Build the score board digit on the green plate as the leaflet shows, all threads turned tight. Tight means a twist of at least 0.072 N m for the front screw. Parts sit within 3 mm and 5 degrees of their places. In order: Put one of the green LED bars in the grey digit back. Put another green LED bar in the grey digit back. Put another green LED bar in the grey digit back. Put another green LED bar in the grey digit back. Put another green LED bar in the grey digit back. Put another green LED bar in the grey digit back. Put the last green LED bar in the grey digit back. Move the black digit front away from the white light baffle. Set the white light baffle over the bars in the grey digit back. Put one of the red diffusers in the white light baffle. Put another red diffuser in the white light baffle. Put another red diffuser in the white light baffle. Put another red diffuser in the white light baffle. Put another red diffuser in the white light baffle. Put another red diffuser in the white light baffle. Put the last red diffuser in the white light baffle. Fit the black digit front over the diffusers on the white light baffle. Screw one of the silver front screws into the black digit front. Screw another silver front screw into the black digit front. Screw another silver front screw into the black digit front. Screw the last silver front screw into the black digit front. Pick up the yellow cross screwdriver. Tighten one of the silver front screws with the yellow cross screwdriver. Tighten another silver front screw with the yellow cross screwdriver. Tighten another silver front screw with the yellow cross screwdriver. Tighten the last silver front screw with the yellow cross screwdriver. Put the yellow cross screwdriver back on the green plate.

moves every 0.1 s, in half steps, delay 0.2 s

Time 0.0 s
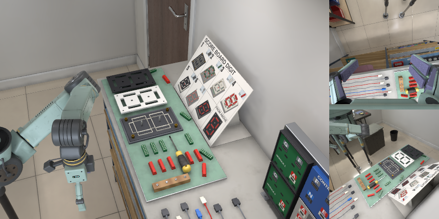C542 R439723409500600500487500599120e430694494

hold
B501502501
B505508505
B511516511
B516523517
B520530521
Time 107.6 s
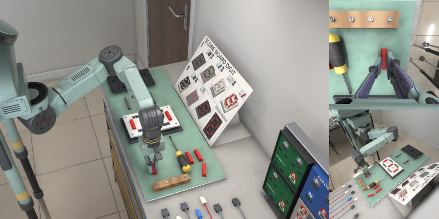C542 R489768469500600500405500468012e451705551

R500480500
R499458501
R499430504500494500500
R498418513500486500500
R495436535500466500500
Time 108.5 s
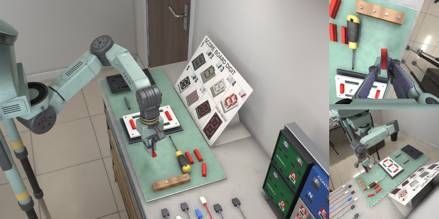C542 R487751479501600500422500437012e441696557

R486500578499424501500e443502547
R486500575500426500500
R485500576503426500500
R488500579501424501500e444510538
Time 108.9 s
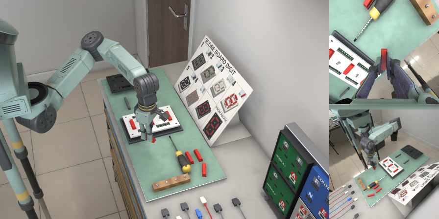C542 R484751496500600499466499406012e429697568

R488502576500426500500e449520536
R489516566500436500500e453514529
R491528554501448501500
R494536531501468501500
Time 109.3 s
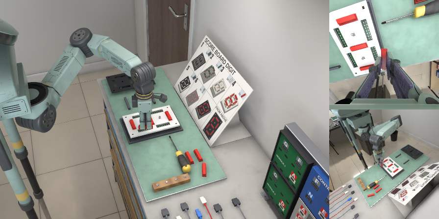C542 R482752512500600500518500402012e417698575

R498536513
R500528503
R500514500499500499500
R500506500
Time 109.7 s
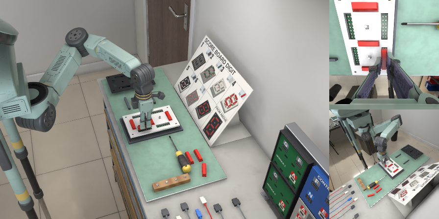C542 R481759516500600500532500405012e415700577

hold
hold
hold
R500500500499500507500
R500500500497500514500
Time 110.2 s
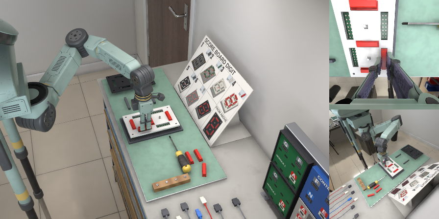C542 R481760516500600500532500405012e414701577

R500502500497500511500
R500504500
R503504500
R506506500
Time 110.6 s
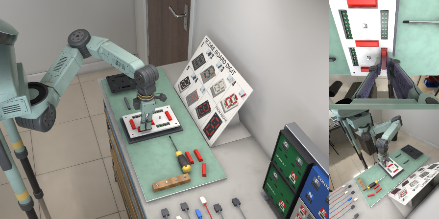C542 R481760516494600498532500405012e417702576

R503512500501500493500
R497516500504500487500
R497512500503500489500
R499506501501500496500
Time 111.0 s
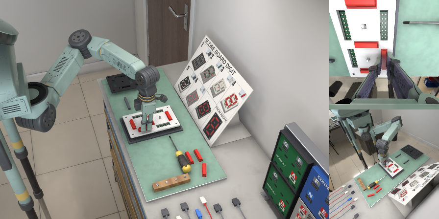C542 R481762516497600499532500405012e416702577

R500504500
hold
R500504500500500500510
hold
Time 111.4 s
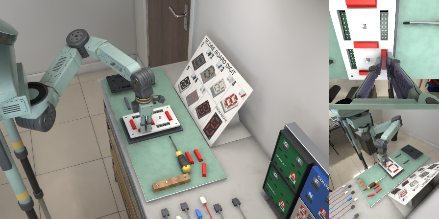C542 R481763516500600500532500405012e415702577

hold
hold
R501500499
R501484499
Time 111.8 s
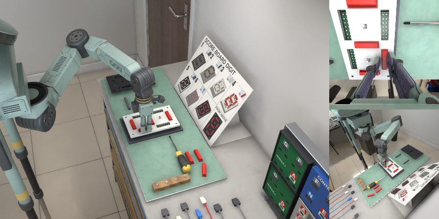C542 R481763516500600500532500405021e415702577

R503464497500500500540
R516444487500500500540
R537440472500500500540
R568460450500500500540
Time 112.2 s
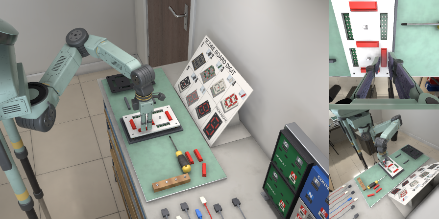C542 R482756515500600500532500405025e416699576

R591486433500500500534
R603500422
R607502421
R607500421
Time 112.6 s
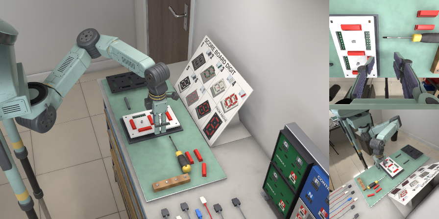C542 R500751502499600500532500405059e434696563

R608502419
R594516430
R574530444
R543540469
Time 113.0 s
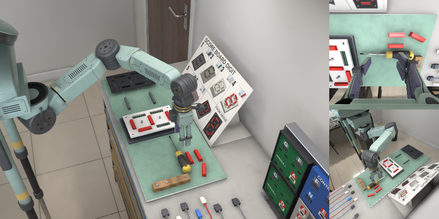C542 R521752486499600500532500405067e453698544

R519540487
R506530500
R501516501
R500508500
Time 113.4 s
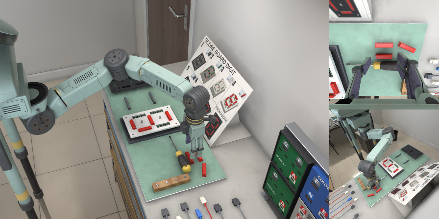C542 R527759482500600500532500405067e457702539

R500504500
hold
hold
hold
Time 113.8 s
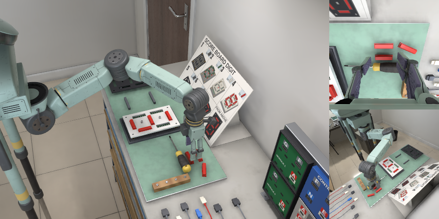C542 R527760482500600500532500405067e457703540

R501516501
R501530501
R500538503
R499534501
R500522500
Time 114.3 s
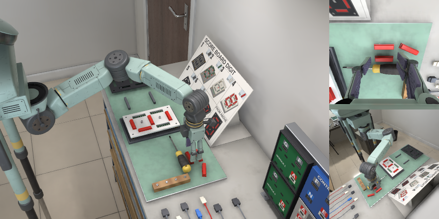C542 R527764482500600500532500405067e458705540

hold
hold
R500500500500500500483
hold
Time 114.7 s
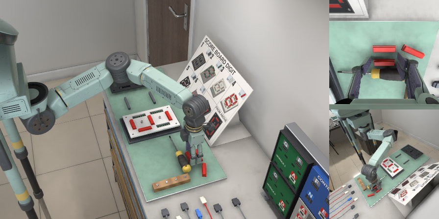C542 R527768482500600500532500405067e458706541

hold
hold
hold
hold
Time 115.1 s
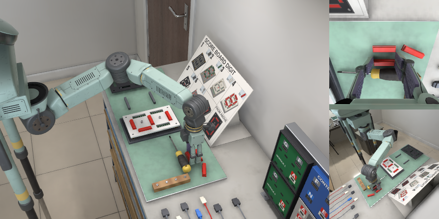C542 R527768482500600500532500405054e458706541

hold
R500500500500500500494
hold
hold
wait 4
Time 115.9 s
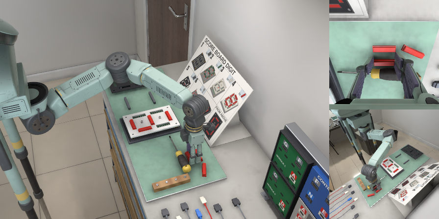C542 R527768482500600500532500405053e458706541

R500480500
R499458501
R496430504500504500500
R491418511500514500500
R480434528500534500500
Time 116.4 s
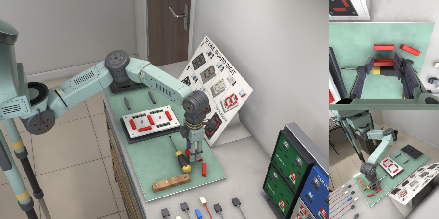C542 R527760482500600500531500405053e457703540

R470466546501554501500e471496542
R461490558501566501500e465510556
R457498562500574500500
R455500563500576500500
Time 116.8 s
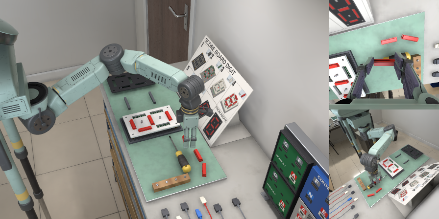C542 R521751491500600500497500400053e451700548

R455502563500576503500
R455502563500574503500
R457500562501574501500
R457500562501576501500
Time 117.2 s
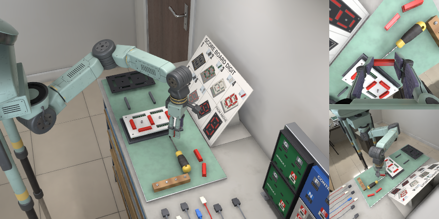C542 R512751504500600500445500416053e442703560

R458502560501574501500
R463516553500564500500
R470528543500552500500
R481538527501532501500
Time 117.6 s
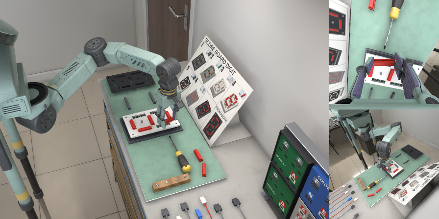C542 R503752516501600500411501454053e431707570

R493536510501512501500
R499528501
R501516501
R500506500500500500500
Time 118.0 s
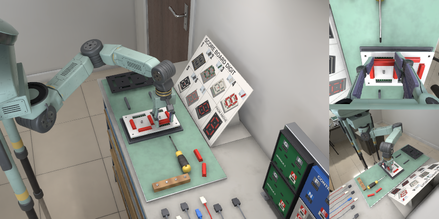C542 R500759520500600500405500468053e429712573

R500502500
hold
hold
R501500499501500493500
R501498499504502487500
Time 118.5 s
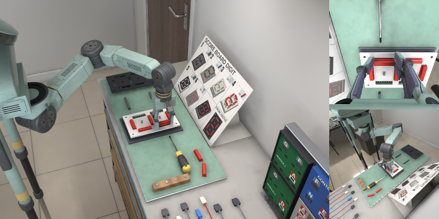C542 R500760520500600500405500468053e429712573

R500500500503502489500
R500504500
R499506499
R494504497
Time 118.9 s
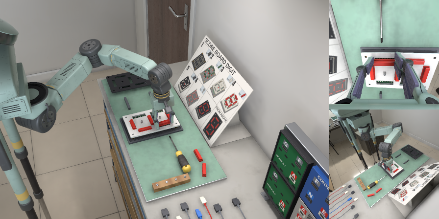C542 R500760520507600502405507469053e426712574

R497510500499500507500
R501516501497500514500
R503514500497500511500
R501506499499500504500
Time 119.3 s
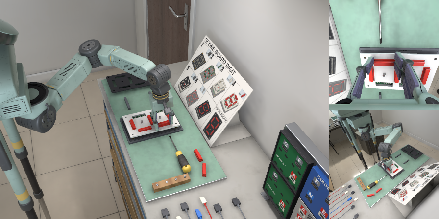C542 R500762520504600501405504469053e428713574

R500504500
hold
R500504500500500500510
R500504500500500500508
hold
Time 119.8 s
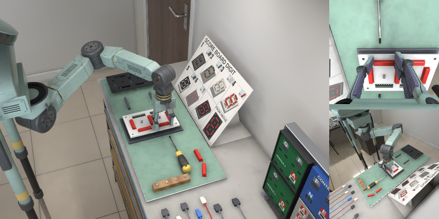C542 R500763520500600500405500469053e429713573

hold
hold
hold
hold
hold
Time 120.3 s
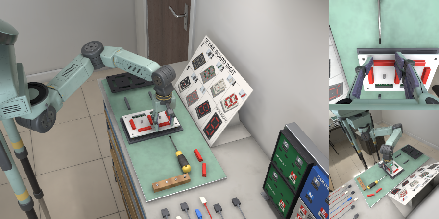C542 R500763520500600500405500469061e429714573

R500498500
R500484500
R501466499500500500463
R510448490
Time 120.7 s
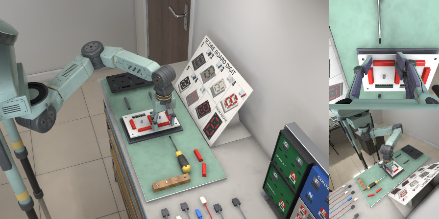C542 R500762520500600500405500469061e429713573

R523440475
R547458451
R567480429
R579498418
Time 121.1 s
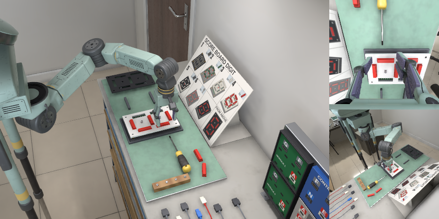C542 R505751514500600500405500469059e435707568

R585500412
R584500412
R583504413
R569518427
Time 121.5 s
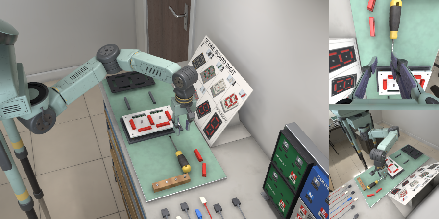C542 R522751497499600500405499469026e452706550

R552534444
R530540471
R513538490
R504526499
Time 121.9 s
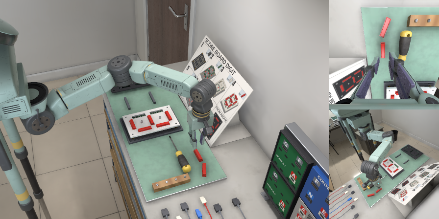C542 R533756485499600500405499469024e461709536

R500514500
R500506500
hold
R500502500
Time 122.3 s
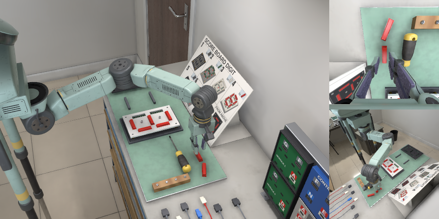C542 R534760484500600500405500469024e461711536

hold
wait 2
R500500500500500500540
R500500500500500500540
R500500500500500500540
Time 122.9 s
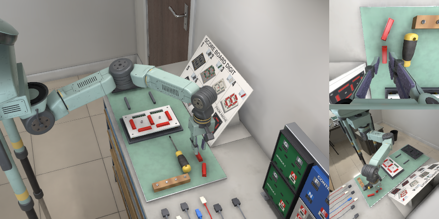C542 R534760484500600500405500469026e461711537

R500500500500500500540
R500500500500500500540
R500500500500500500540
R500500500500500500540
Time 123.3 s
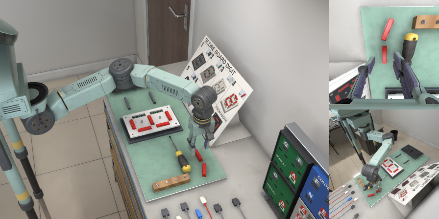C542 R534760484500600500405500469057e461711537

R500500500500500500539
hold
hold
hold
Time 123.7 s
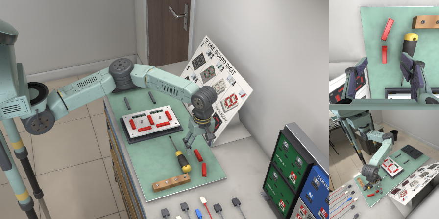C542 R534760484500600500405500469092e461711537

hold
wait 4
R500496500500498500460
R499492499500498500460
R499496499500500500460
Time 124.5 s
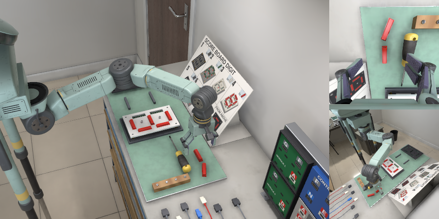C542 R534760484500600500405500469105e461711537

R500504500500500500460
R500506500500500500460
R500504500500500500460
R500502500500500500460
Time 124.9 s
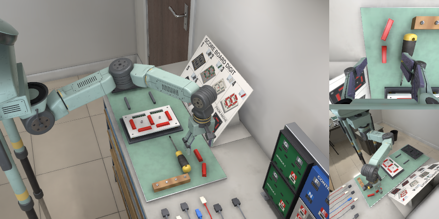C542 R534760484500600500405500468077e461711537

R500500500500500500461
R500500500
hold
hold
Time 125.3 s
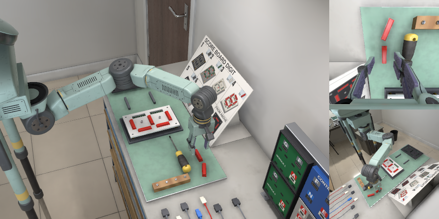C542 R534760484500600500405500468041e461711537

R501482499500502500500
R501462493500506500500
R506454466500520500500
R515462438500538500500
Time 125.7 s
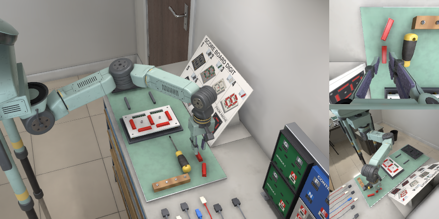C542 R534758484500600500405500469025e461709536

R518490418500548500500
R519518420500548500500
R512538446500534500500
R506540477
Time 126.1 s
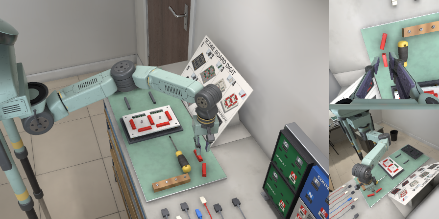C542 R537753471500600500400500496025e466708522

R501530496499504499500
R501514501
R500506500
R500504500
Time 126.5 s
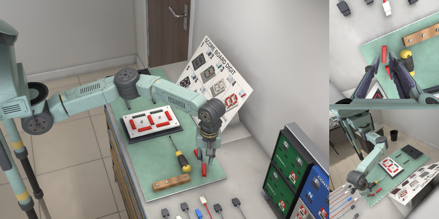C542 R538760466500600500400500507025e467711521

hold
hold
hold
R500514500500502500500
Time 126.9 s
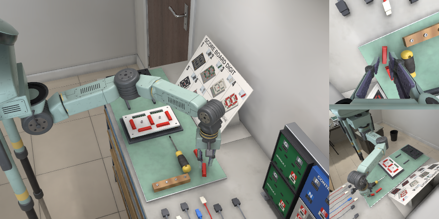C542 R538760466500600500400500507025e467712521

R499530499
R500540500500502500500
R500534500
R500520500
hold
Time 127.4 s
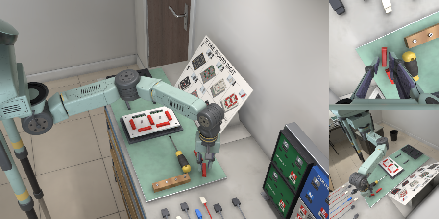C542 R538766466500600500400500508025e468715522

hold
R500500500500500500484
hold
hold
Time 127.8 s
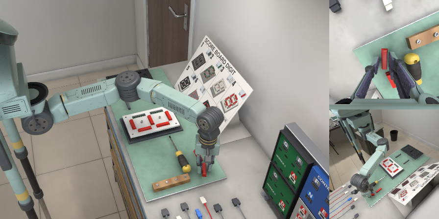C542 R538768466500600500400500508025e468715522

hold
hold
hold
hold
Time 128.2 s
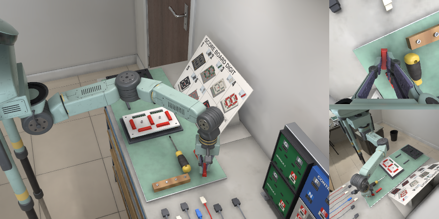C542 R538768466500600500400500508012e468715522

R500500500500500500496
hold
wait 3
R500480500
R499458501
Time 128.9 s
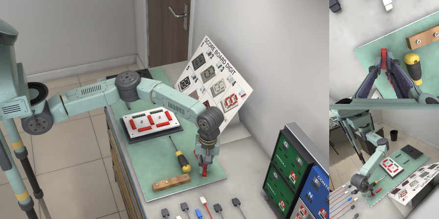C542 R538768466500600500400500508012e468715522

R496432504500502500500
R490420515500508500500
R475436544501520501500
R458464572501530501500e469488575
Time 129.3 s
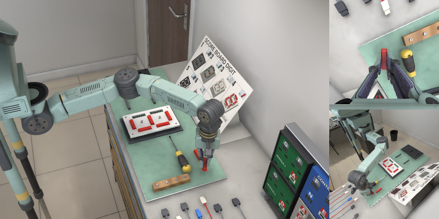C542 R537756467500600500401500511012e466709522

R445488596500540500500e459506604
R438498605499546501500e446508611
R434500612500550503500e434498610
R434502612500550503500e425484598
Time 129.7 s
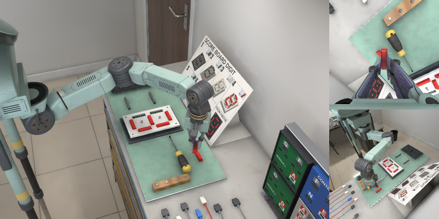C542 R527751486501600500407501537012e458708542

R434502612501548501500
R432504614501548501500
R432502614500550503500
R434500612500550503500e409492570
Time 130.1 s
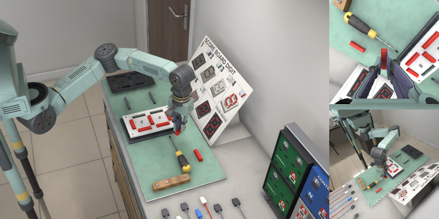C542 R513751509501600500425501567012e441707562

R434502612500550503500e402486562
R436502607501548501500
R445516593501540501500
R458528572501532501500
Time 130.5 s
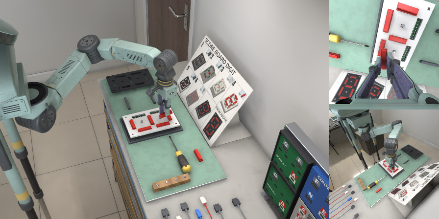C542 R499751532501600500454500589012e421707576

R474538542501520501500
R490536518
R499528504
R499514501500500500500
